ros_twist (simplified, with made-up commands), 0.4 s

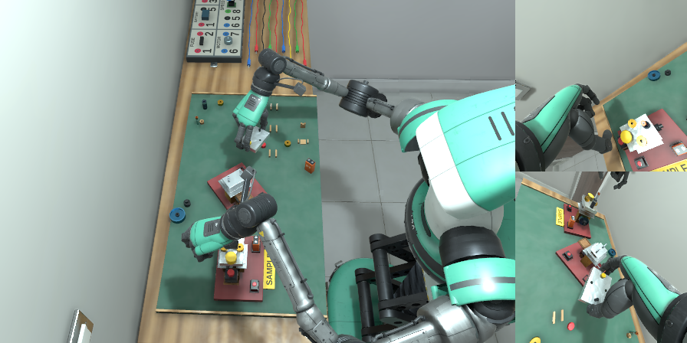R 519 -293 148, -1 -1 -100, 58 82 -1, 69, tips 16 6 125, 24 90 125, 6 91 125, -10 43 56, -22 42 51. L 606 80 213, 0 0 -100, -100 0 0, 38, tips 15 -10 114, 15 -83 115, 6 -43 74, -10 -41 66, -22 -39 60. Base. Camera 488 522 1157, 2 -57 -82, -100 -2 0

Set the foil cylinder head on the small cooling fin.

right_twist: {linear: {x: 0.039, y: 0.092, z: 0.030}, angular: {x: 0.02, y: 0.01, z: 1.12}}
right_gripper: {position: 0.055}
right_thumb: {thumb_x: 0.000, thumb_y: 0.000, thumb_z: 0.000}
right_index: {index_x: 0.000, index_y: 0.000, index_z: 0.000}
right_middle: {middle_x: 0.000, middle_y: 0.000, middle_z: 0.000}
right_ring: {ring_x: 0.000, ring_y: 0.000, ring_z: 0.000}
right_little: {little_x: 0.000, little_y: 0.000, little_z: 0.000}
left_twist: {linear: {x: 0.000, y: 0.000, z: 0.000}, angular: {x: 0.00, y: 0.00, z: 0.00}}
left_gripper: {position: 0.038}
left_thumb: {thumb_x: 0.000, thumb_y: 0.000, thumb_z: 0.000}
left_index: {index_x: 0.000, index_y: 0.000, index_z: 0.000}
left_middle: {middle_x: 0.000, middle_y: 0.000, middle_z: 0.000}
left_ring: {ring_x: 0.000, ring_y: 0.000, ring_z: 0.000}
left_little: {little_x: 0.000, little_y: 0.000, little_z: 0.000}
cmd_vel: {linear: {x: 0.000, y: 0.000}, angular: {z: 0.000}}
